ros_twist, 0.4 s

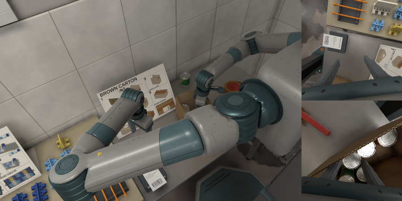R 415 24 95, 0 0 -100, -61 79 0, 69. L 384 403 243, 0 0 -100, 94 35 0, 88. Base. Camera -115 561 1077, 59 -27 -76, -52 -85 -10

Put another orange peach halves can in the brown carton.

right_twist: {linear: {x: 0.005, y: -0.003, z: 0.215}, angular: {x: 0.00, y: 0.00, z: 0.00}}
right_gripper: {position: 0.088}
left_twist: {linear: {x: 0.000, y: 0.000, z: 0.000}, angular: {x: 0.00, y: 0.00, z: 0.00}}
left_gripper: {position: 0.088}
cmd_vel: {linear: {x: 0.000, y: 0.000}, angular: {z: 0.000}}
